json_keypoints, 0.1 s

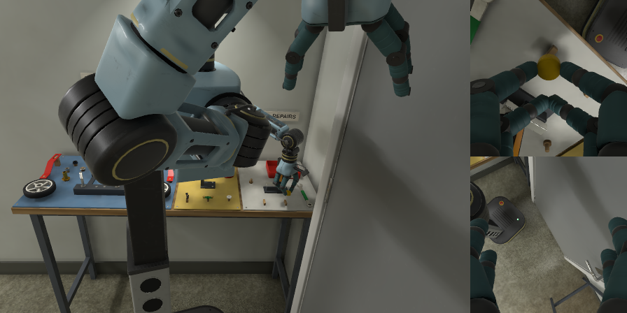R 141 -399 657, 42 29 -86, 71 -70 12, 112, tips 19 -66 131, 19 66 131, -19 66 131, -19 -66 131. L 436 173 65, 1 0 -100, -91 -41 -1, 17, tips 19 17 130, 19 -17 131, -19 -6 127, -19 6 127. Base. Camera -113 -715 731, 31 83 -46, 95 -32 6
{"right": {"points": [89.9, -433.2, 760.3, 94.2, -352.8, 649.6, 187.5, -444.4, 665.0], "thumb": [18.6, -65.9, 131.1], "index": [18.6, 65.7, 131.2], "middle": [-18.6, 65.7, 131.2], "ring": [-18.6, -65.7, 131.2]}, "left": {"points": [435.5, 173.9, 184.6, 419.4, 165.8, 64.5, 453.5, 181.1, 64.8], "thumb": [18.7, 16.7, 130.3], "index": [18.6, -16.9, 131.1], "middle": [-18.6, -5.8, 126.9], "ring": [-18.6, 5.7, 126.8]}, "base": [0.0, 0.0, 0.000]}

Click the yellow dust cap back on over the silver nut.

{"right": {"points": [89.2, -433.2, 760.4, 93.6, -352.7, 649.8, 186.9, -444.3, 665.2]}, "left": {"points": [429.7, 176.7, 253.3, 423.7, 167.8, 133.2, 437.6, 185.9, 133.3], "thumb": [18.7, 3.2, 125.4], "index": [18.6, 5.2, 121.8], "middle": [-18.6, 3.3, 122.0], "ring": [-18.6, -3.4, 121.9]}}
